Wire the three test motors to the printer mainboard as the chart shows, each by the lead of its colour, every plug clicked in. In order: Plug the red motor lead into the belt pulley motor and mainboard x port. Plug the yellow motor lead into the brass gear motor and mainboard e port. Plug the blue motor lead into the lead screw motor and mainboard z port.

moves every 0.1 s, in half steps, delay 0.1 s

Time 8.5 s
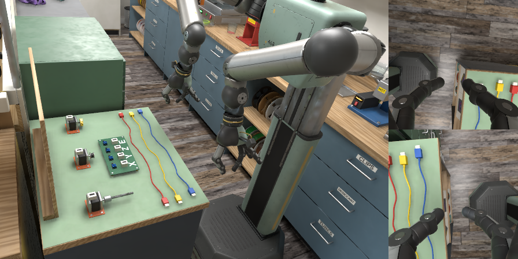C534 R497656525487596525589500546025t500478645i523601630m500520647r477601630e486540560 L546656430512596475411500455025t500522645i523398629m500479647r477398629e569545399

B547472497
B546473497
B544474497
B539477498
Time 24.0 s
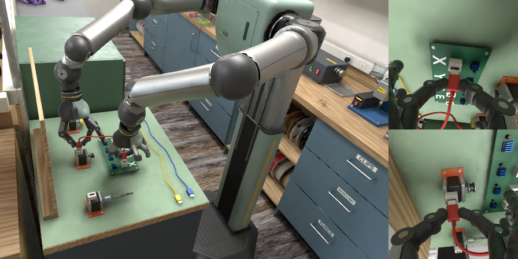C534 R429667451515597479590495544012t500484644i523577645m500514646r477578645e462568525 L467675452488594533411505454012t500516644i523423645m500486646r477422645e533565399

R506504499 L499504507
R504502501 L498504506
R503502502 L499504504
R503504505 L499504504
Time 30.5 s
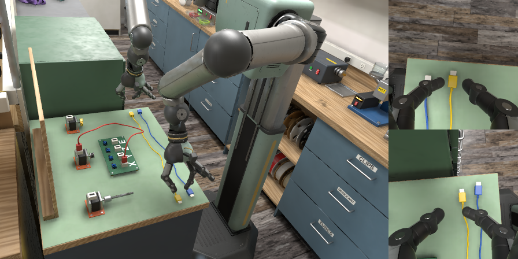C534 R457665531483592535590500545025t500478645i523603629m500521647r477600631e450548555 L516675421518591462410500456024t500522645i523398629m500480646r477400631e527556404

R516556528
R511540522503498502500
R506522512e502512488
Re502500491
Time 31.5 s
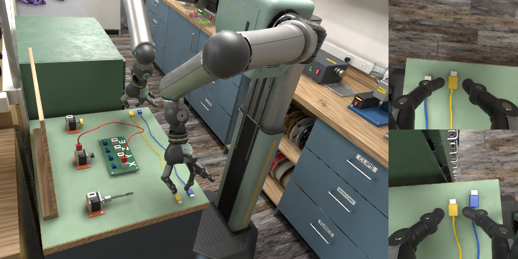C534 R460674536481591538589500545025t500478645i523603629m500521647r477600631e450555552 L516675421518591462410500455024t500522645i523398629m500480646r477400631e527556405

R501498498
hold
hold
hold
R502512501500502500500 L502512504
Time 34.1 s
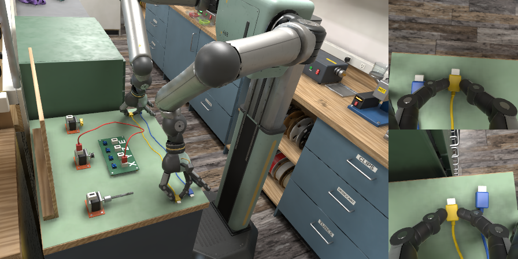C534 R459685535481591538590501544012t500483644i523598633m500513645r477594637e451563549 L515685422517591461409499457012t500517644i523402633m500488645r477403634e523564408

Ri500494505r500497502 Li500506505r500506505
Ri500494505r500497502 Li500507505r500507505
Rt500518493i500494504m500477489r500497502 Li500507505r500504503
Rt500517493i500496503r500496503
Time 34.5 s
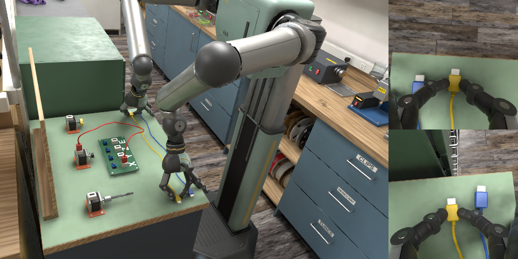C534 R459685535481591538590500545012t500483644i523591639m500513645r477592638e451563549 L515685423518591462409500458011t500517644i523409639m500488645r477409639e524564408

R503492502 L502490501t500481492i500505503m500527486r500502501
R503476502i500497502m500477489r500497502 L502470501
R496454499t500514495i500499501m500481492 L499444504t500484493i500504502m500523488r500502501
R488438493t500508497m500489496 L494424508t500490497i500504502m500515494r500504502
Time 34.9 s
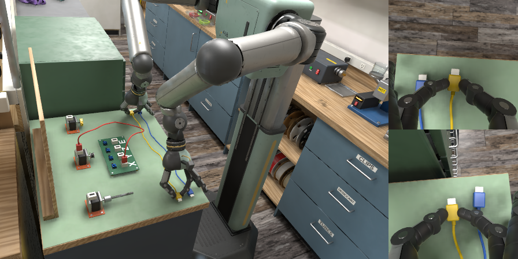C534 R459680535481591538590500545012t500484644i523588641m500513645r477587641e451560551 L515679423518591462409500458012t500517644i523414642m500487645r477411640e525559406

R476430488t500506498m500492497 L487412513t500493498i500504502m500510496r500505503
R464430481497500500500e502442517 L480408515t500492497i500504502m500512495r500505503e501430508
R449440474496502499500 L468412521t500489496i500504502m500514494r500504502e488420531
R437456467497500498500 L452422531498498499500t500488495m500517492e477426548
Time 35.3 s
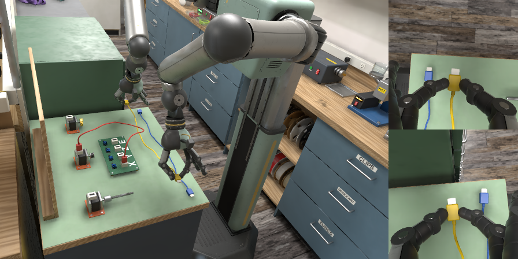C534 R451666530482591536590501544013t500483644i523588641m500515646r477586642e451548554 L510660426517591462409499458013t500518644i523419644m500487645r477417643e525544409

R426470464497500498500 L436440541t500489496i500503501m500514494r500502501e465436567
R422482460496500499500 L425462550t500493498m500509497r500503501e458462572
R420486459496500499500 L418478552500498500500e455492569
R426488461496498499500 L419492550i500501500e457512563
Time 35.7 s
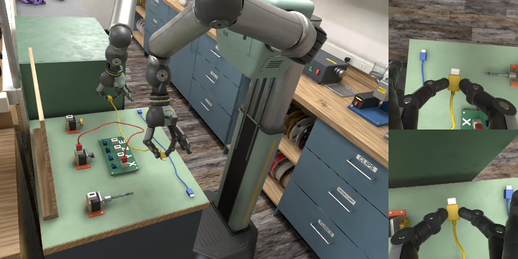C534 R434661522484593534590500544013t500483644i523588641m500515646r477586642e452546552 L494651436518591462410500456013t500517644i523422645m500486646r477420644e517535423

R426488459494498498500 L425510545r500502501e456526565
R426490459494500498500 L436536541e456542565
R427498463496500499500 L455558528m500510496
R430510462 L475572516t500495498m500508497
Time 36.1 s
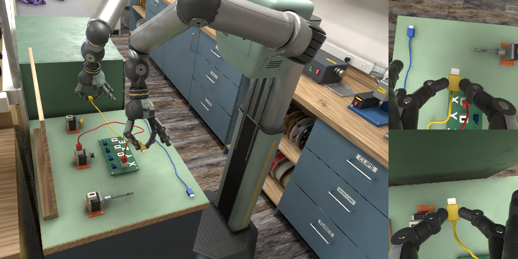C534 R417660513486594530590499544013t500483644i523588641m500515646r477586642e453548546 L480658444519590462410500456013t500517645i523423645m500486646r477422645e508543436

R438524466497500500500m500490496e510558452 L489578507t500493498m500510496
R451534471494500501500e511566460 L496576502t500492497m500512495e487570513
R465538480t500507497m500487495e513564464 L498568503t500491497m500514494
R476532486t500509497m500485494e516558464 L500554503t500492497m500512495
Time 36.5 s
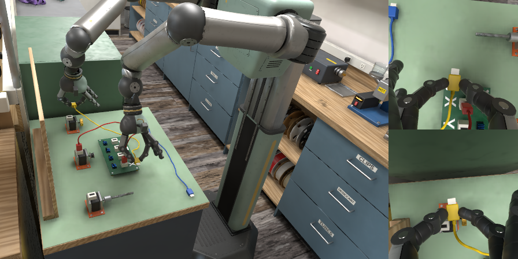C534 R405667507486595528590500544013t500483644i523588641m500514646r477586642e455560537 L478674446519590462410500456013t500517645i523423645m500487646r477422645e505557440

R488518493t500507497m500487495e512544476 L499532502t500494497m500509496r500501500
R497506500t500505499m500491497 L502512501t500495498m500507497
hold
R504498501 Lm500509496r500499500
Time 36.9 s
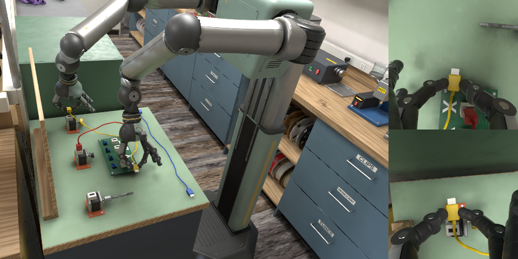C534 R403670506486595528590500544013t500483645i523588641m500514646r477586642e456565535 L478679446518591462410500456013t500517644i523423645m500486646r477423645e504560441

Rm500492497 Lt500494498m500510496
Lt500493498m500511496
Rt500505498m500493497r500503498
R506498502i500502498 L504500498500498500500
Rt500504498i500503498r500504497
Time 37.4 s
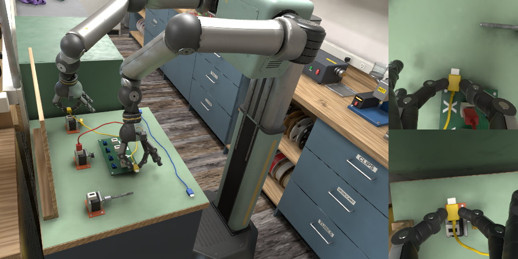C534 R403670506486595528590501544014t500483645i523588641m500514646r477587642e456565535 L478679446518591462410500456013t500517644i523423645m500486646r477422645e504560440

L504498498
hold
Rt500505498m500492497
R504500501t500506498i500500499m500491497r500503498 L502500501
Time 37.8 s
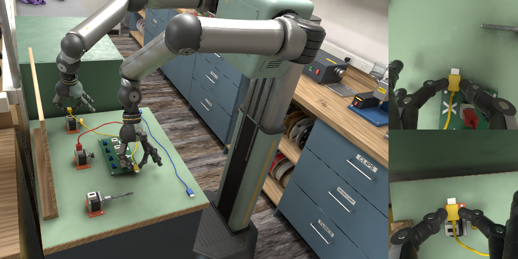C534 R403670506486595528590501544014t500483644i523590639m500514646r477586642e456565536 L478679445519591462411500455013t500517644i523423645m500486646r477422645e505560440

R503510500500498500500t500507498i500499500m500490497 L501510506
R501520498 L499522507
R503520500m500490496 L501522506t500494498m500510497
R504514501t500506498 L502516501
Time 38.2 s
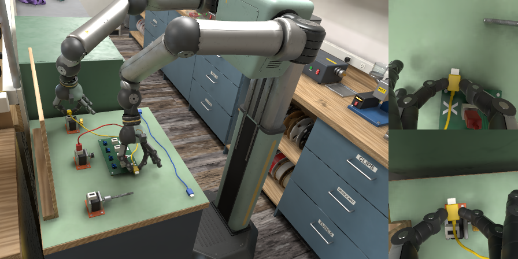C534 R403673505486595528589500545013t500483645i523584643m500514646r477586642e457568534 L478683447519591462411500455013t500517644i523423645m500486646r477422645e504563442

R503510502t500505498m500491496 L503510500
R503510502m500492497 L502510501t500493498m500511496
R503510502 L503508500t500492497m500513495
R503510502e506526492 L503510500t500491497m500514494r500501500
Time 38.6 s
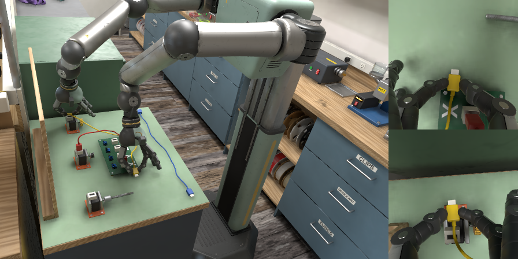C534 R403676506485595528589501545013t500483644i523584643m500514646r477586642e457570533 L477684446519591462411500455012t500517644i523423645m500487646r477421645e504565442

R503506502t500506498m500491497 Lt500490496m500515493
R503504502 L504510501m500517492
R503502500 Lt500489496m500518492
R503498500m500490496 L504506501t500488495m500519491
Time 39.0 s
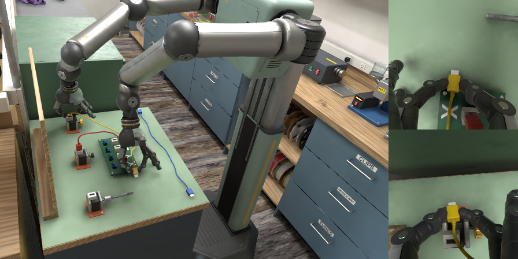C534 R403677506485595528589501545013t500483644i523584643m500514646r477586642e458572533 L477684446520591463411501455012t500517644i523423645m500487646r477421644e504565442

R503478500498500499500m500491496 L506486499t500487495m500521490
R504458498t500507498m500489496 L506458499t500484493i500499500m500525487r500501501
R508440493494500495500t500512495i500506496m500482492r500504498 L503424500t500480491m500530483
R513436487487500490500r500503498 L503404502500500503500t500485494i500501500m500523489r500501500
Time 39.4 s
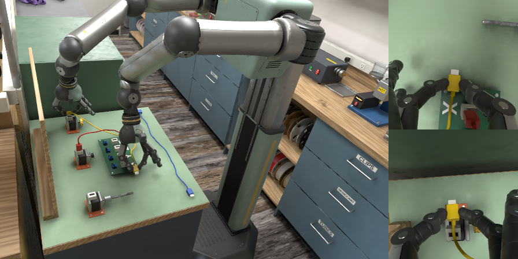C534 R403670505487596525589500545013t500483644i523584643m500514646r477587641e456566537 L477676446519591462411500455012t500516644i523422645m500487645r477421645e505558439

R515450481480502487500i500505497 L502392507502500501500t500488495m500519491
R517474475477502484500r500499500 L500392510504500501500t500485494m500523489r500501500
R516492474478500483500t500513495m500480491 L483410528513500506500t500483492i500499500m500527486e517434488
R513500474480500484500t500511496m500482492r500498501 L468432546524500509500t500480491m500530483e516454487
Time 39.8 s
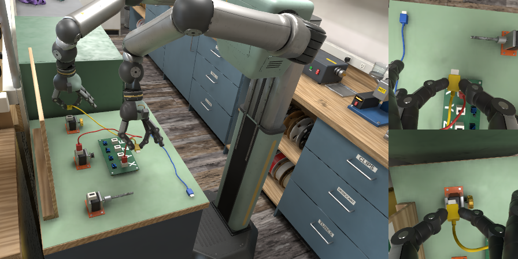C534 R406664499498599510589497545012t500484644i523588640m500514646r477587641e453562543 L476654449516593467410500455012t500516644i523423645m500487645r477423645e509542435

R511506480483502486500r500495503 L458460559530500511500t500481491m500529484
R509510489488502493500r500495503 L456486565533498513500t500480491i500501500m500530483
R507506495492500497500 L454496568536498513500t500478489m500534480
L452498569537500514500t500480491m500530483
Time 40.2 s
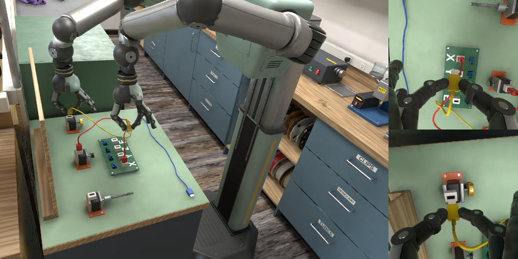C534 R407665496505600501589495544012t500484644i523589640m500514646r477583643e452564545 L466649464508599490411502455011t500516644i523423645m500487645r477423645e511541430

L454498568536500516500t500478489m500534480
L456500568536500516500t500475487i500499500m500537476
L456514565534500515500
R504498501 L461532556530500514500
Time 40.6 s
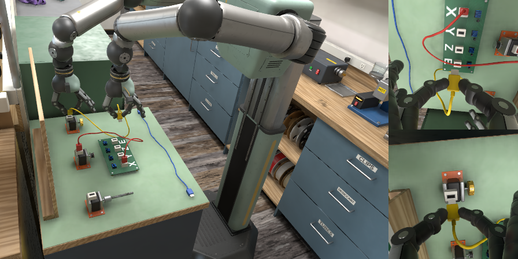C534 R407665496505600500589495545012t500484644i523589640m500514646r477582644e452564545 L455651479497599516411505456011t500516644i523422645m500487645r477423645e512548426

L476550537520498511500
L489564520511498506500e492548507
L499568507
L500566503t500478490m500534480
